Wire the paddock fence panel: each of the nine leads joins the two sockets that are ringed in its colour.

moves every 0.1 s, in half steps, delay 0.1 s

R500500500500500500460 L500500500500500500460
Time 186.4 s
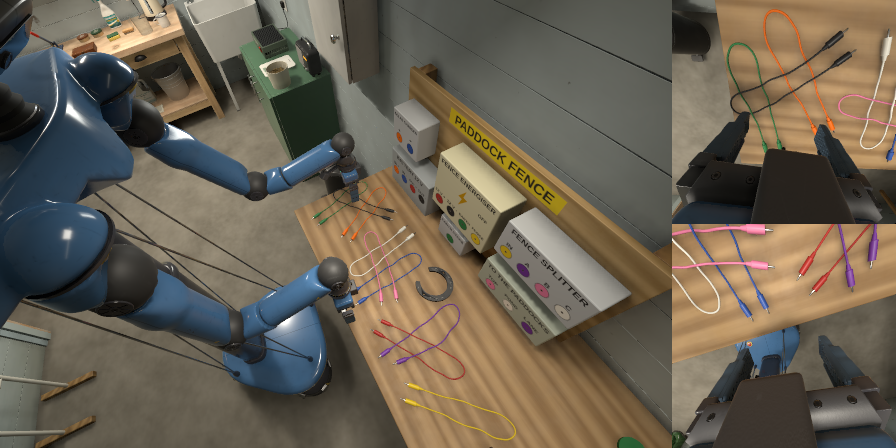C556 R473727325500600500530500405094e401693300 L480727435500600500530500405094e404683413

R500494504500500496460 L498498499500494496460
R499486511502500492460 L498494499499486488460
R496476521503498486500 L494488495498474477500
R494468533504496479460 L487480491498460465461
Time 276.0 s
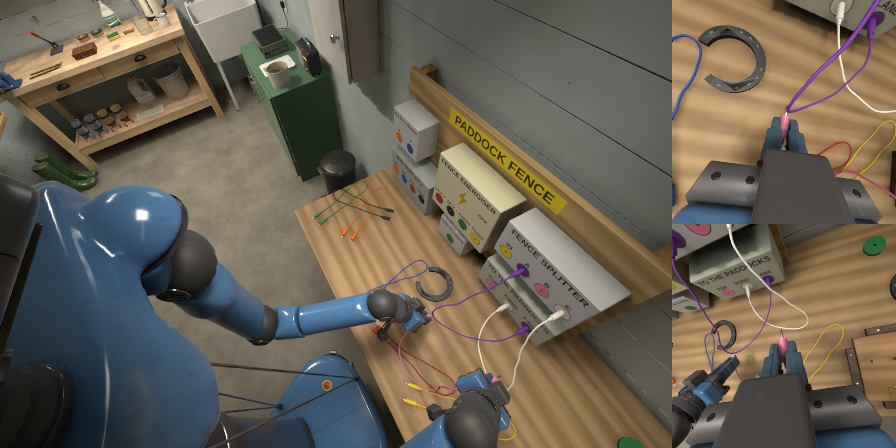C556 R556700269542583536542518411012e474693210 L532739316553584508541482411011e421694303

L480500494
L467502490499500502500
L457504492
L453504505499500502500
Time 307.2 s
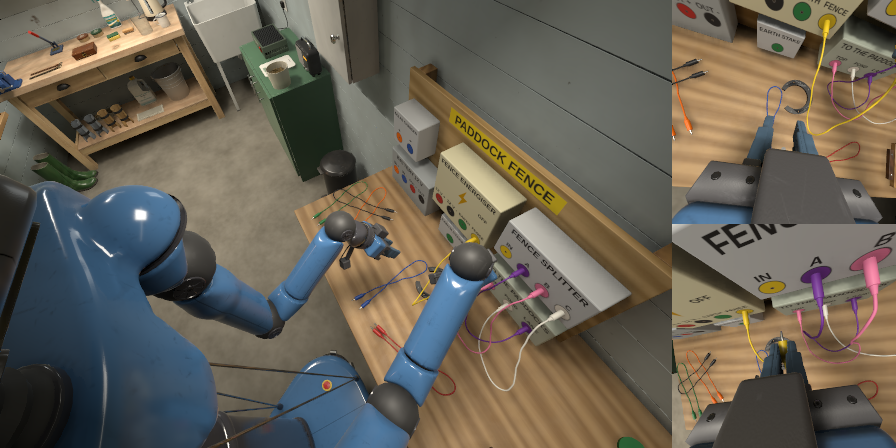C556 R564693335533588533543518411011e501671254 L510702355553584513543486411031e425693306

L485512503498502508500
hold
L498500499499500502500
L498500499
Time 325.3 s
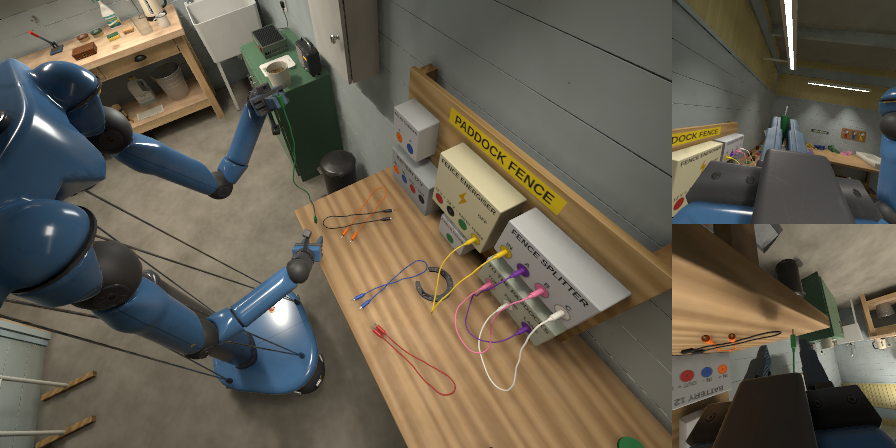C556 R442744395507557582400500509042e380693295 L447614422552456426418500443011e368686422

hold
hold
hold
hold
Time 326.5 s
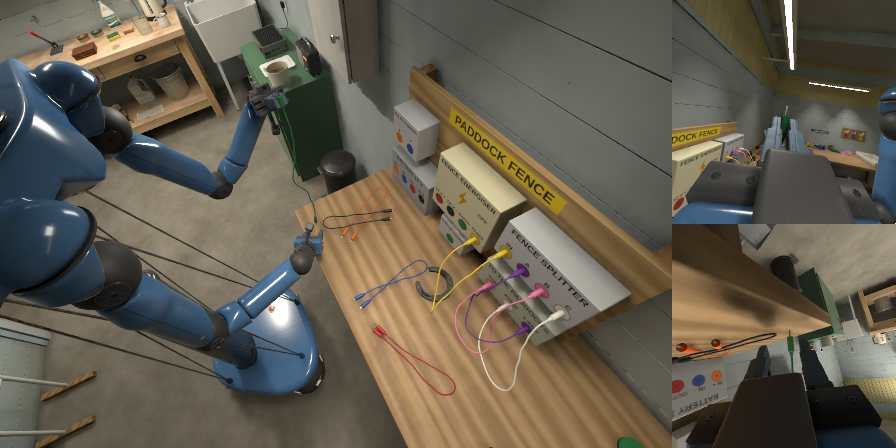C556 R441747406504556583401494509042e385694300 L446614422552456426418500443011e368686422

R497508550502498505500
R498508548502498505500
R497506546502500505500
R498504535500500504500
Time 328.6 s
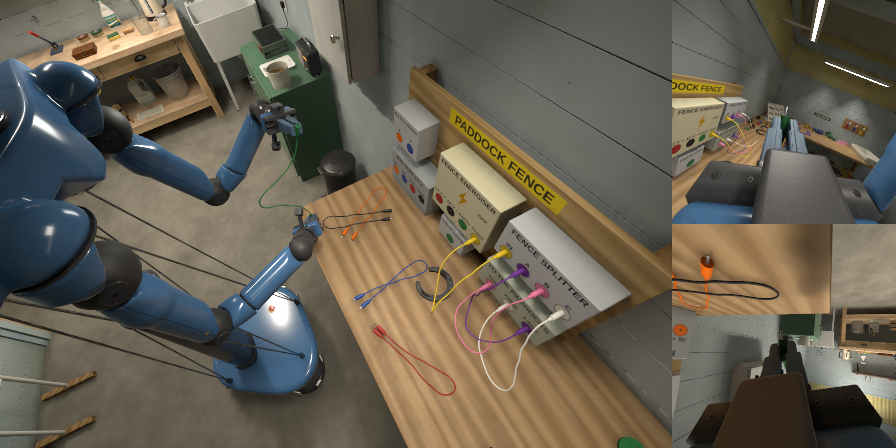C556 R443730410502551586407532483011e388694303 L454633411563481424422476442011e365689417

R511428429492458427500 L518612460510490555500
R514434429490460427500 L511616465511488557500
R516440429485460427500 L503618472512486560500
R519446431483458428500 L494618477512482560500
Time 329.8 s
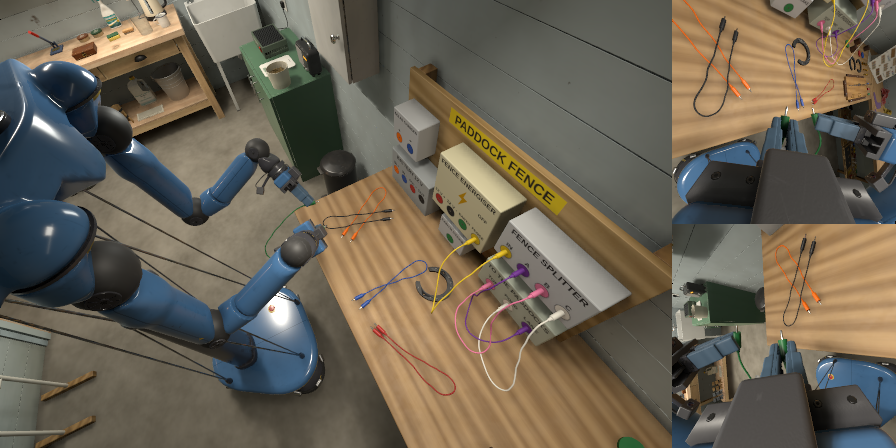C556 R457701377508572569551556435011e390694302 L448699402558571460509445417011e347693400

R506498501495490493500 L490512502504494506500
L497502501501498503500
hold
hold
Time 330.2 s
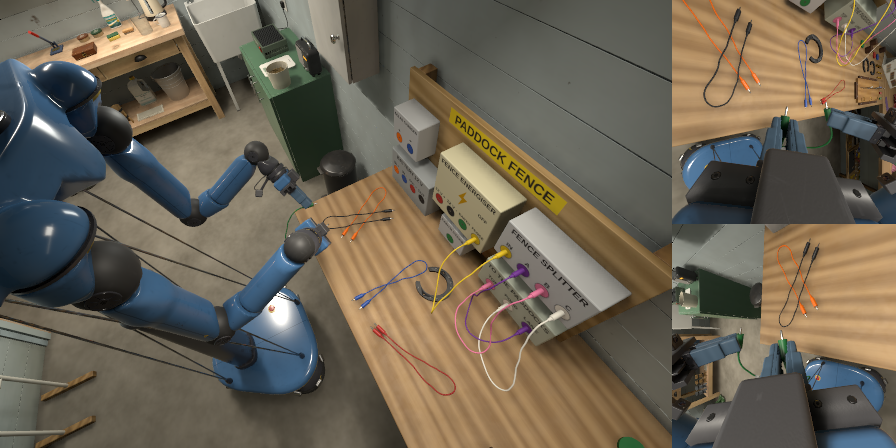C556 R458701377508574567556553436011e392693303 L446701402556573462513447416011e346694400

hold
hold
B501499500
B506495500
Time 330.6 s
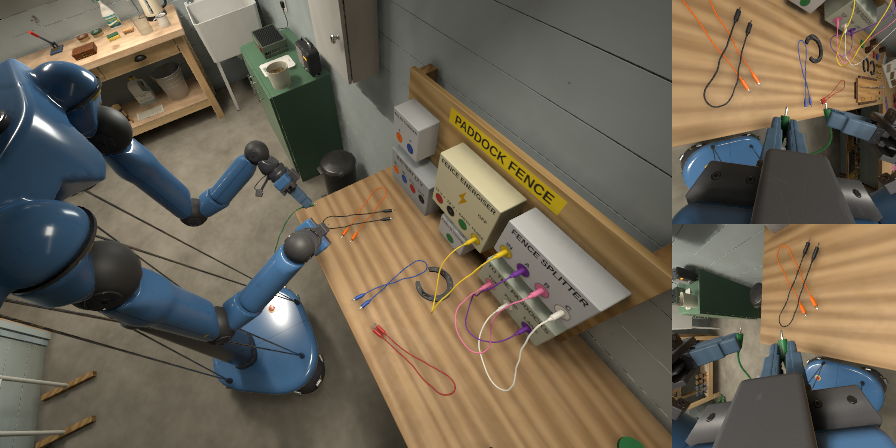C556 R458701377508574567555553436011e391693303 L447701402556573462513447416011e346694400

B514490501
B522486501
B527482501
L510504498 B531479501
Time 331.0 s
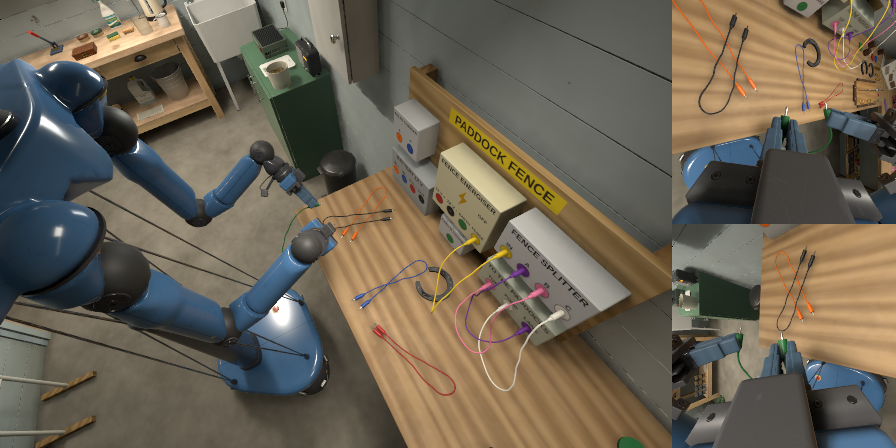C556 R465700376508574567556553436011e398693302 L453700401557573462513447416011e353693399

B534477501
B534477501
B533478501
B529481501
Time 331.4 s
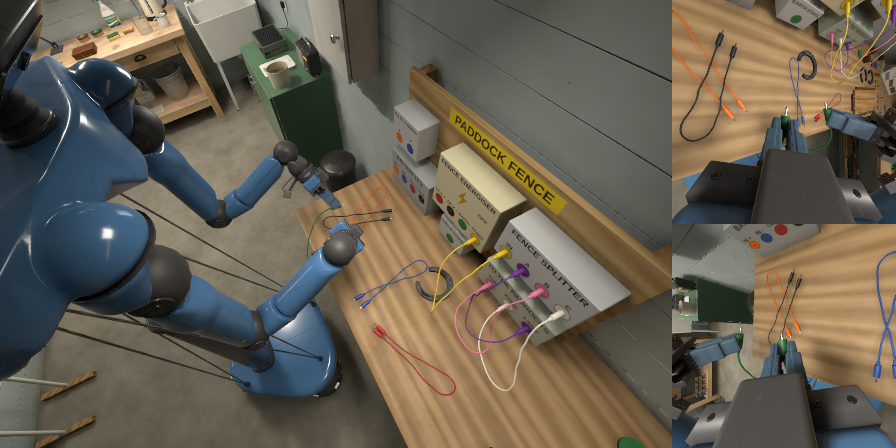C556 R484701374507574567556553436011e415693299 L472701399556573462513447416011e370694396

B524484501
B518488501
B512493501
hold
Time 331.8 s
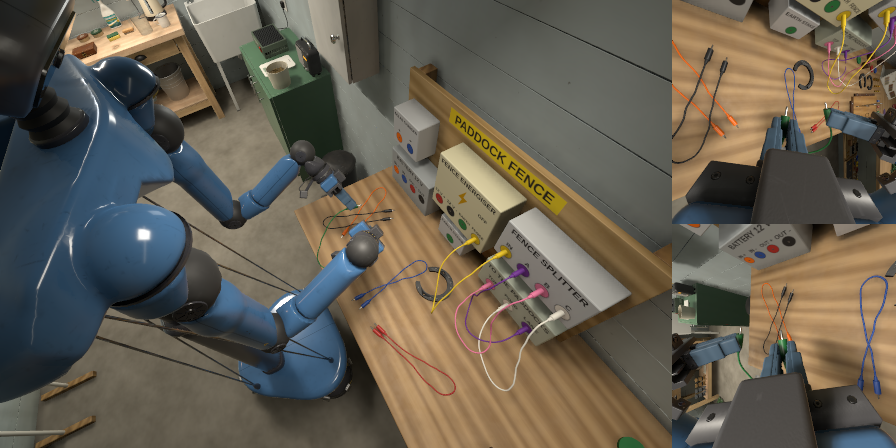C556 R497701372507574567556553436011e430693298 L485701397556574463514447416011e384694394

hold
hold
hold
hold
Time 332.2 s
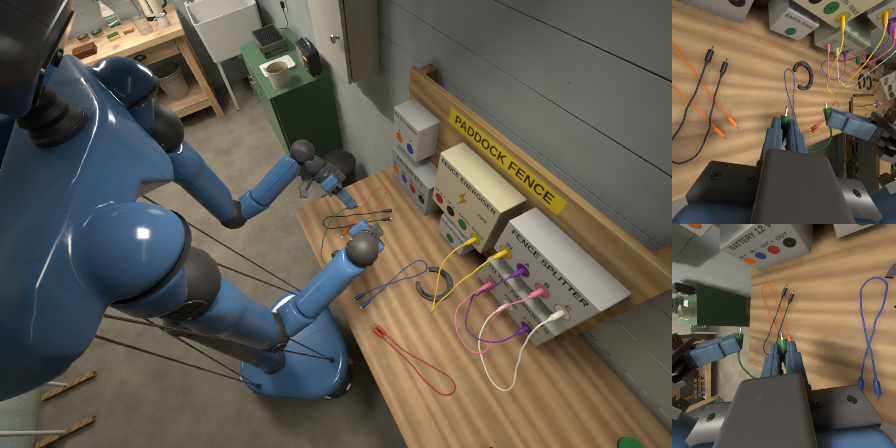C556 R495700373507574567556553436011e430693298 L483700397557573463513447416011e384694394

hold
hold
hold
hold
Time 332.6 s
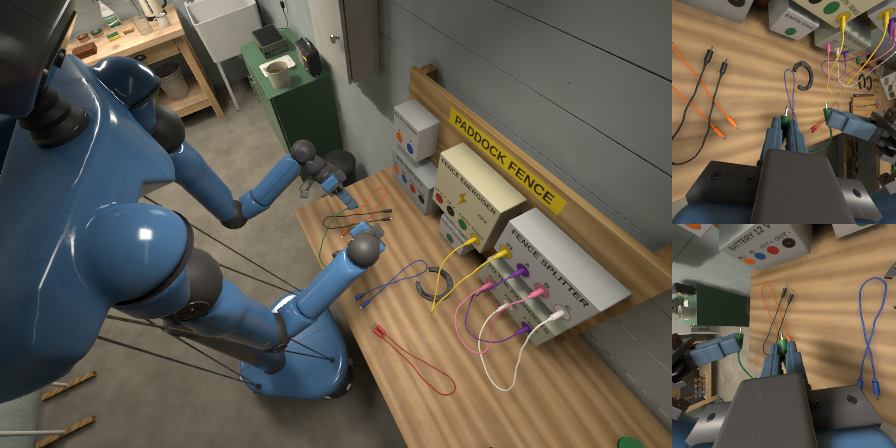C556 R496701372507574567556553436011e430693298 L484701397557573463514447416011e384694394

hold
hold
hold
hold
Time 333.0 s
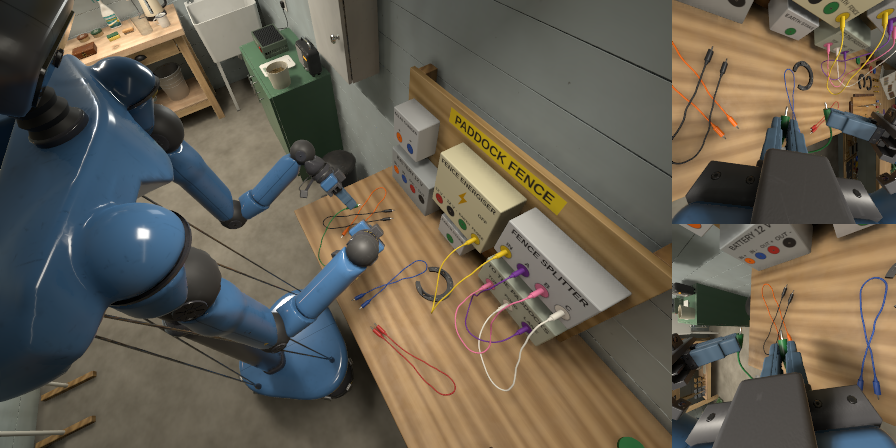C556 R496701373507574567556553436011e430693298 L484700397557573463513447416011e384694394

hold
R509510500499504497500 L508506502504496500500
R521522502496510494500 L520512506506492501500
R541540503494516490500 L536522509510490503500
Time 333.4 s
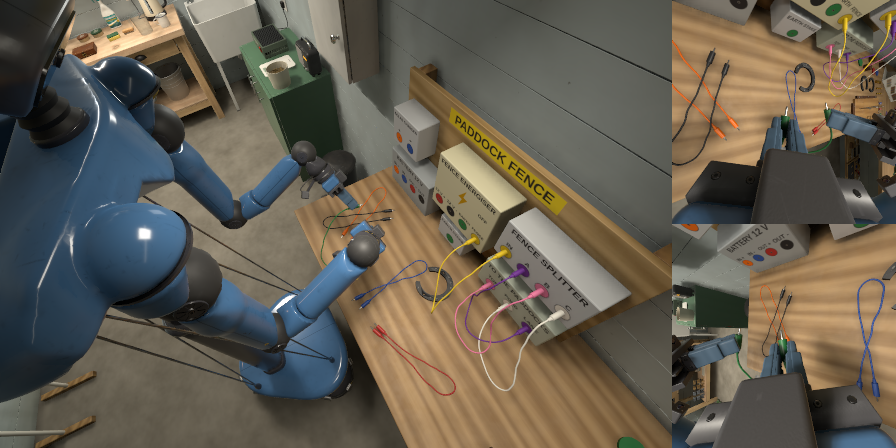C556 R498702373509574567555552435011e430693298 L485702398557574465515449416011e384694394

R560556501490518488500 L551532515513488505500
R578574501487520491500 L567542518514486507500
R590586503484520492500 L579546522516486508500
R597588504483518494500 L584548525518486509500
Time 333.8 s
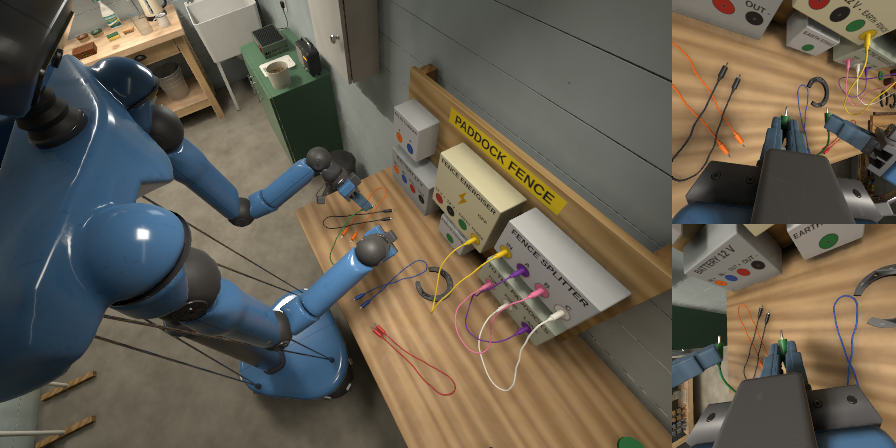C556 R511716373523578558549542424011e431693299 L498709401556580478525458413011e391693396

R597586504482514495500 L586548526518486509500
R593580507480512494500 L581544526516488508500
R589574510480510494500 L576540523515490510500
R578560510481506493500 L565532522515492510500
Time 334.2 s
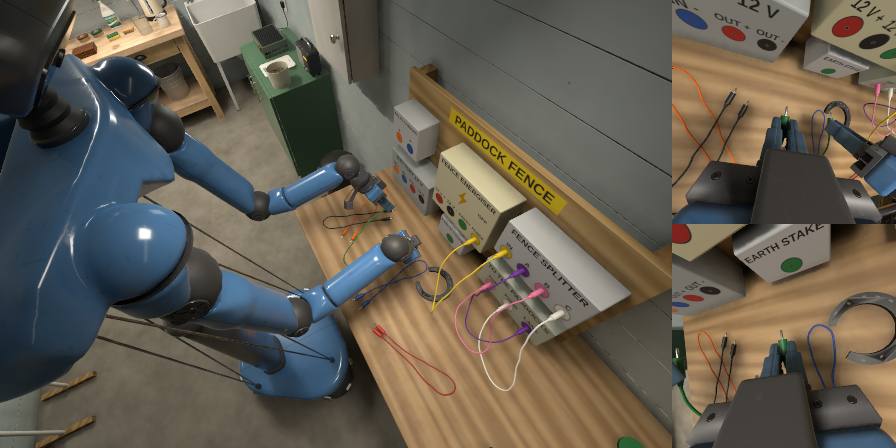C556 R534737375532585543542528413011e447690309 L518721407551586495537473411011e411688398

R564544510484504492500 L554524518514494507500
R546526510488502492500 L538514513512496504500
R528512507494500495500 L523506507508496502500
R512504504 L509502505
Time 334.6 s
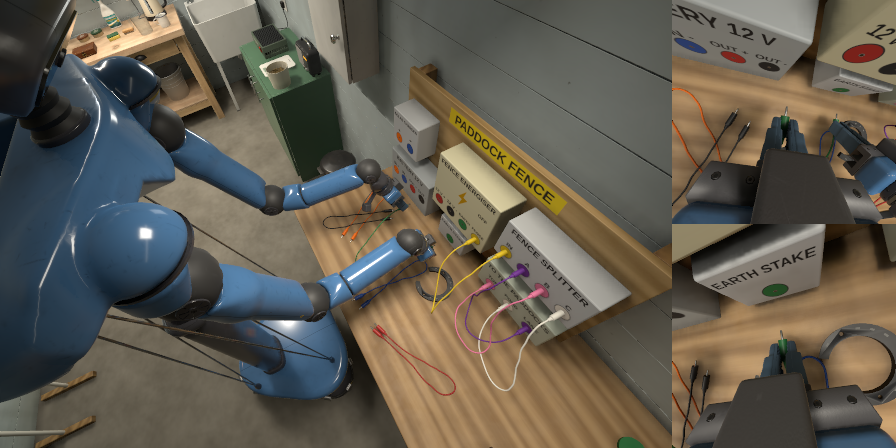C556 R545744377536586535541518411011e455686314 L527725410547588503541482411011e419684398

R502500501498500499500
hold
hold
R522500509501500498500
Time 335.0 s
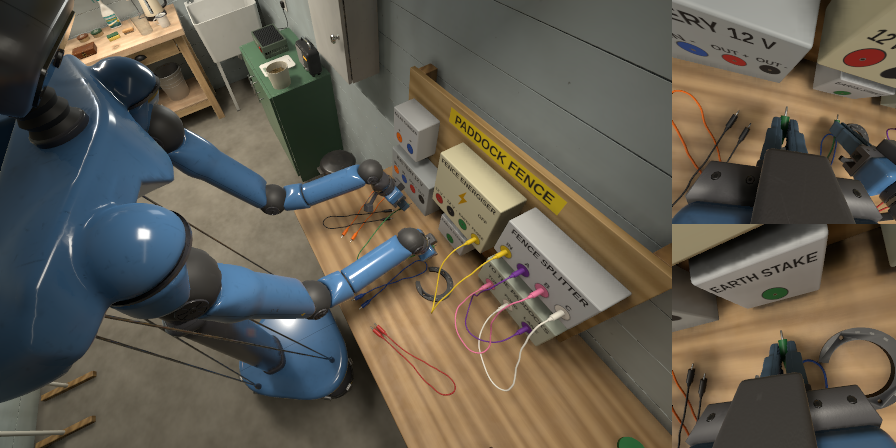C556 R545744378537587534542517411011e457685315 L527725411547588505542482411011e421683398

R542500519
R545500521
R538500517
R529498513
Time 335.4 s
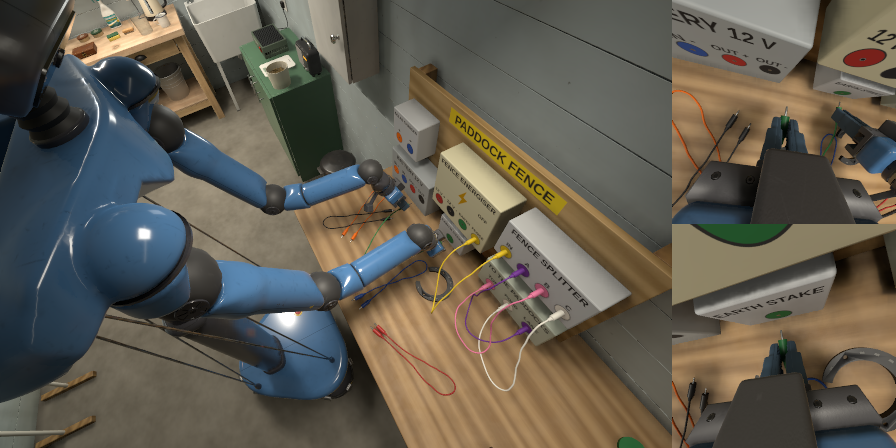C556 R554745381538586534542517411011e463681319 L527725411547588505542482411011e421683398

R519498507
R513498505
R511498505
R507500504
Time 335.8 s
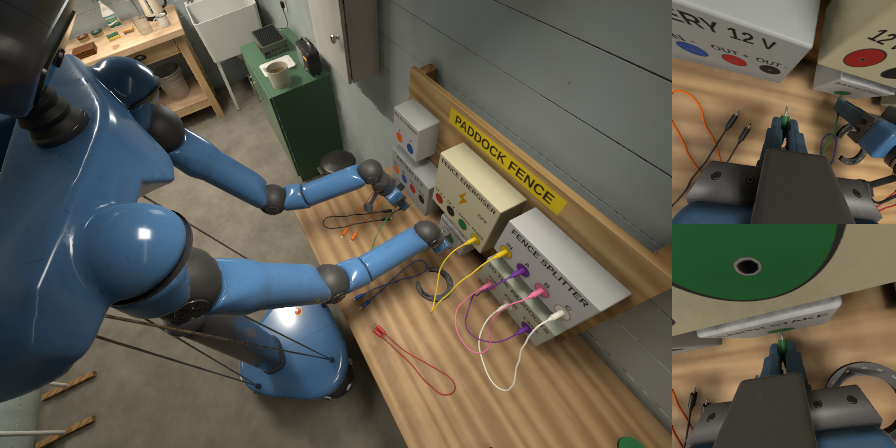C556 R558744383538586534542517411011e469677322 L527725411547588505542482411011e421683398

hold
R502500501
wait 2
R509498505503500499500
R516496508
R521494511502500496500
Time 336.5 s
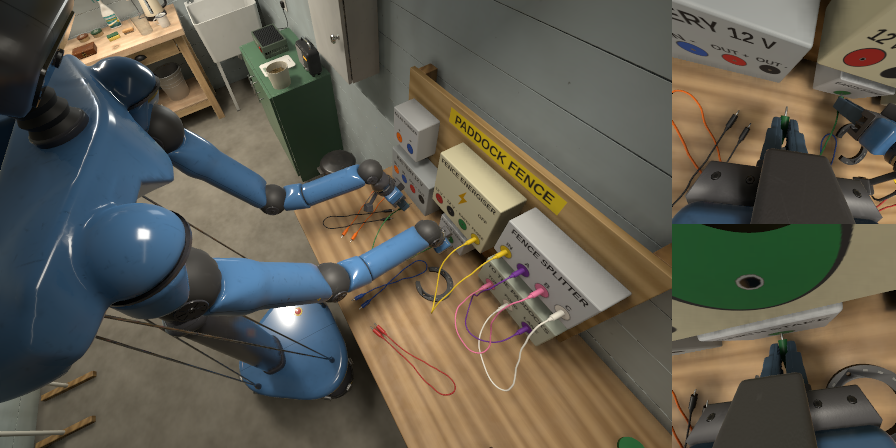C556 R559744384538586535542518411011e470676323 L527725410547588505542482411011e421683398

R523494512
R529492515504500493500
R529490515
R529490515
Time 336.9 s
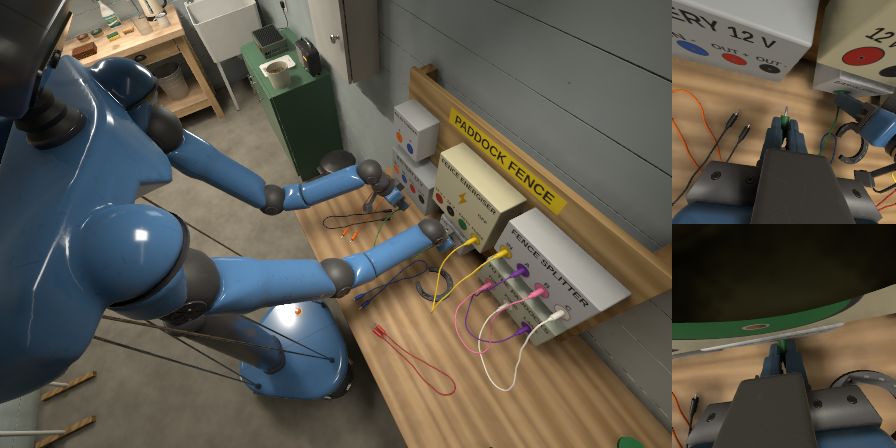C556 R561744384537586535542518411011e473673324 L527725410547588505542482411011e421683398

R527492514504502493500
R518494509503502495500
R509498505502500496500
R509498505
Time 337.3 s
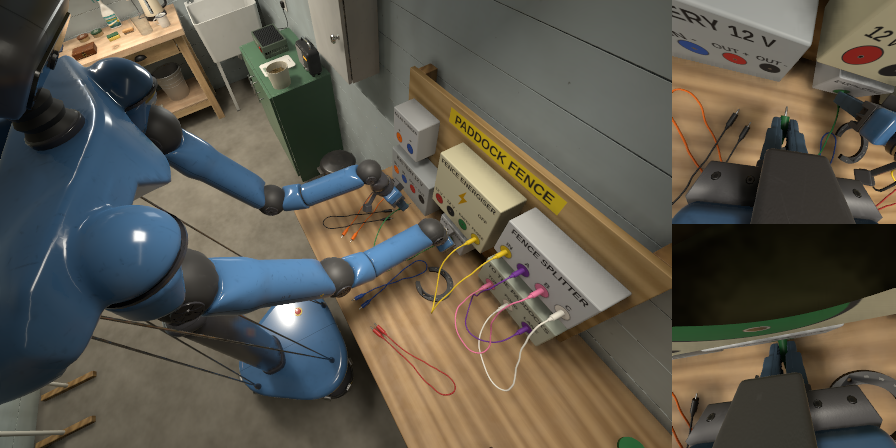C556 R561744384537586534542517411011e473673324 L527725410547588505542482411011e421683398

R509498505
hold
hold
R502502501500500500500
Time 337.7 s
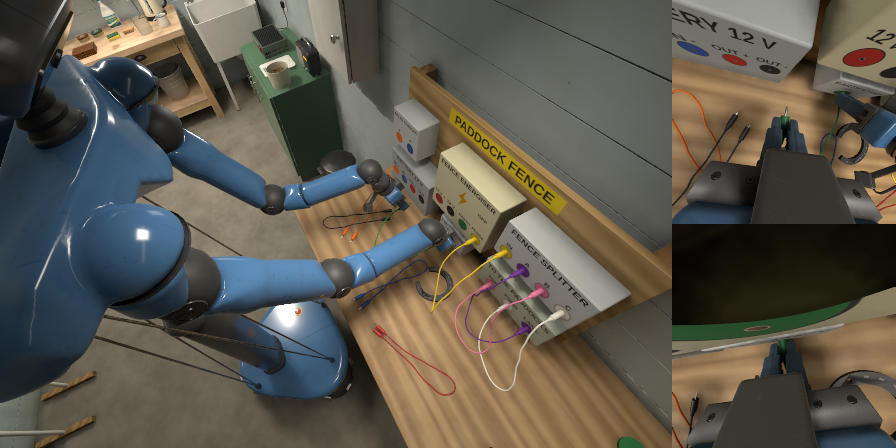C556 R561744384537586534542517411011e473674324 L527725410547588505542482411011e421683398

hold
hold
hold
R500500500
